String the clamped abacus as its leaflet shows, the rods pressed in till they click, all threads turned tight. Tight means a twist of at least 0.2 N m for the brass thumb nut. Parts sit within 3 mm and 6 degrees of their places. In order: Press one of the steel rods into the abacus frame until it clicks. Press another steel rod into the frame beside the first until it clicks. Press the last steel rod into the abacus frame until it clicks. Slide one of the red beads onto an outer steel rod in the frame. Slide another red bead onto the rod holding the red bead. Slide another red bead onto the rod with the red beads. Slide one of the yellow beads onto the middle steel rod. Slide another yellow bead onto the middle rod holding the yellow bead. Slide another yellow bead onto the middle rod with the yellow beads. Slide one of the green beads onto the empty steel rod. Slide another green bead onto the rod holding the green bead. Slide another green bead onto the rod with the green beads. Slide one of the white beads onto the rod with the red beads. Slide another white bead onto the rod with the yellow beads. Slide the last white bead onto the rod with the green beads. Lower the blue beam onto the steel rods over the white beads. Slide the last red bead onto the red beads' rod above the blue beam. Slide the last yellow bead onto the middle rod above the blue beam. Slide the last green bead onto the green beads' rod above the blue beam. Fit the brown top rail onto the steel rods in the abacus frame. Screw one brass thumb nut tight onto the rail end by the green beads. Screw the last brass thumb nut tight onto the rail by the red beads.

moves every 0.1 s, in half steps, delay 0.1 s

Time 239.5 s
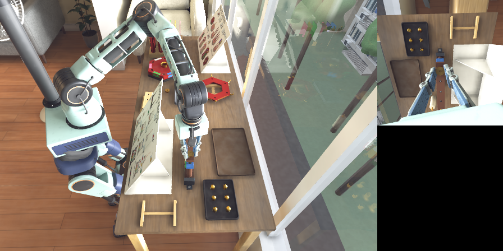C549 R504678372501600501400501495025e470597452

R502500502498604500500e514538512
R502500502500600500500
R502500502500592500500e512534508
R502500502500576500500
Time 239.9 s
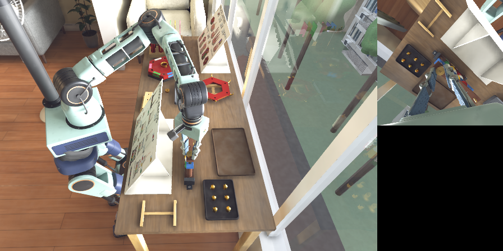C549 R504678372500600501420500560025e472602454

R502500502500558500500
R502500500500542500500
R502500500500522500500
hold
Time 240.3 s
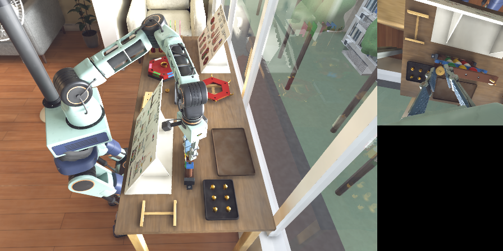C549 R504678372500600501457499590025e474607455

hold
R502500502500514500500e503510504
R502500502500526500500
R502500500500520500500
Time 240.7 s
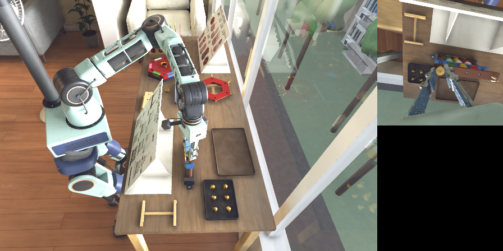C549 R504678372500600501461499592025e474608455

hold
hold
R502500500500502498515
hold
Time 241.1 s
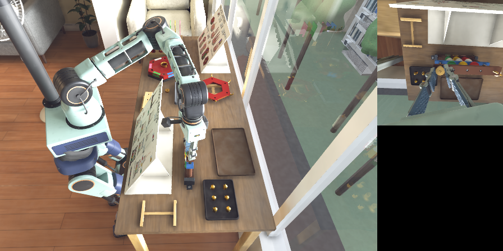C549 R504678372500600501469499595025e474608455

hold
hold
hold
hold
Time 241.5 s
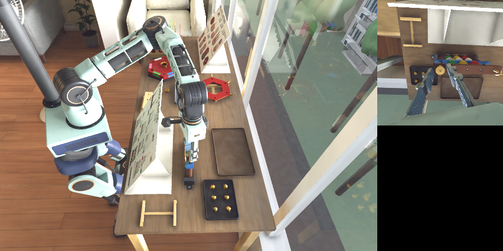C549 R504678372501600501470500595040e474608455

R500500500500468500500
R500500500500436500500e495484497
R500500500500424500500
R500498502500430500500
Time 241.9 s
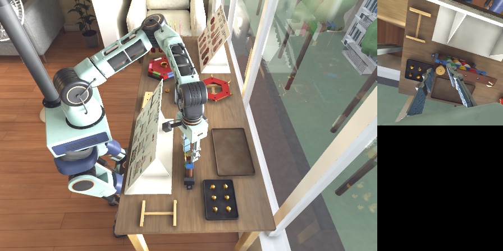C549 R504679372501600501436500577040e473605454

R500482502500458500500
R499464506500484500500e490484502
R495448519500482500500e480478514
R494436534500470500500e467466522
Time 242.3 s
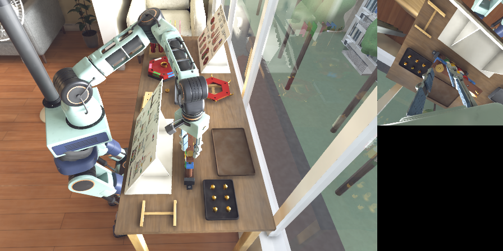C549 R504673373501600501421500561040e471601454

R488438549500464500500e457464532
R487448561500464502500
R486458572500464502500
R485464576500464500500
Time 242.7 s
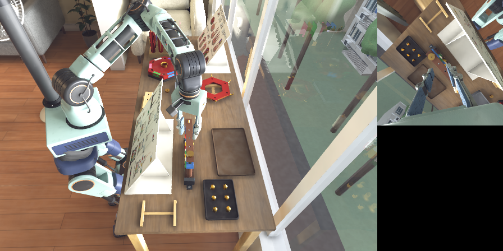C549 R501660387501600501406500535040e459592464

R481472578500464500500e438484550
R481478578500464502500e439492547
R484482580500464502500e436490542
R484482582500464502500e434490538
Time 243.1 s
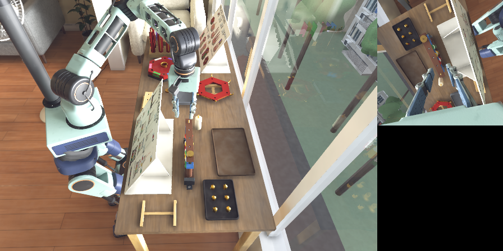C549 R497654404501600500400501507040e444589475

R482486582500464502500e433494536
R482492584502462500500e433496534
R482494580502464500500e436498530
R482496582500464502500e437498525
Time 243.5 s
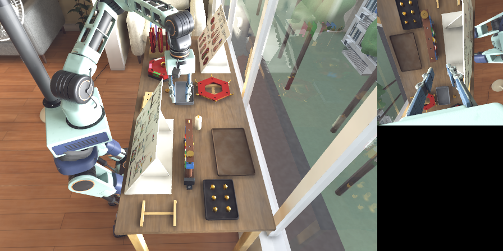C549 R493652423501600500402501479040e429588483

R482500584500464502500e437500521
R482502584502464500500e438502519
R482504582502464500500e440504517
R482506582500462500500e444504514
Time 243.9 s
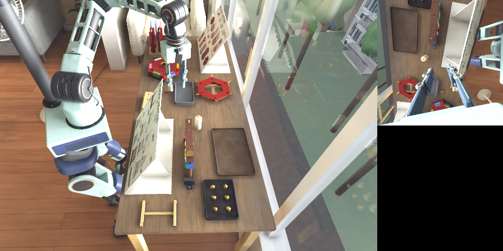C549 R490652441501600500412501453040e415589488

R482510582500464502500e447504511
R482514582500464502500e450504507
R484518580502464500500e454506506
R484520580502464500500e456506506
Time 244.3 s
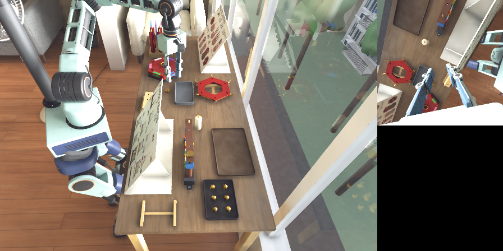C549 R486655457500600500426500433040e406590490

R482522580502464500500e460508505
R482526580500462500500
R483530576500464500500
R485534574502464502500
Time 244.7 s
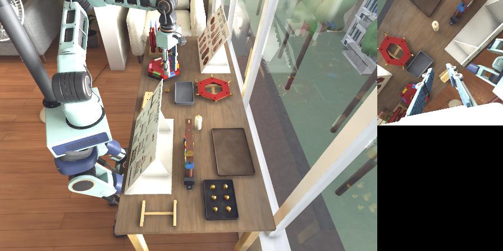C549 R483660475500600500448500415040e396592491

R484538572502464502500e481514507
R484544572500464500500e479520510
R486550568500464500500e483520509
R487552563502464500500e487520508
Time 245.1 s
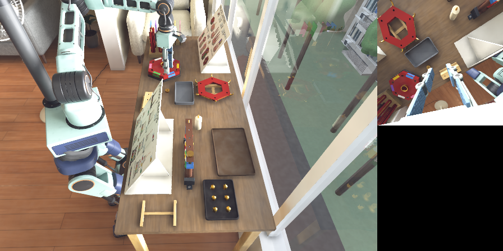C549 R479671493500600499477499403040e391597493

R488556559502464500500e492522510
R488562557502462500500e494524511
R488568549500464500500
R491572542500464500500
